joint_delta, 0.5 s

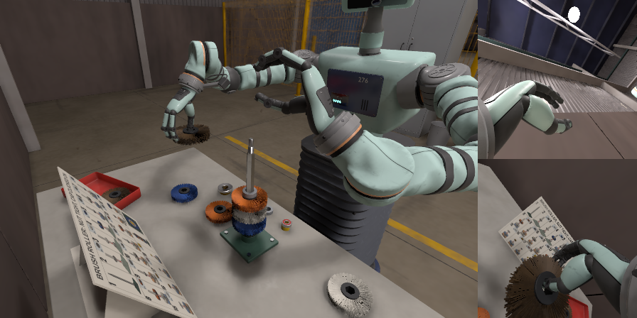R joints 80 40 -40 77 83 -99 64, 655 -139 335, 0 0 -100, 99 17 0, 31, tips 12 17 104, 21 61 105, 5 61 104. L joints 71 51 -46 63 9 61 51, 650 148 509, 36 -93 0, 0 0 -100, 31, tips 13 -17 104, 20 -61 105, 6 -61 105. Torso joints 236. Base. Camera 922 432 585, -55 -69 -46, -78 62 0

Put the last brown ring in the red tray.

R496503504495501507489485t503524493i498487497m499490497 L506493496494498496501501t500501500i500501500m500500500 B510475499
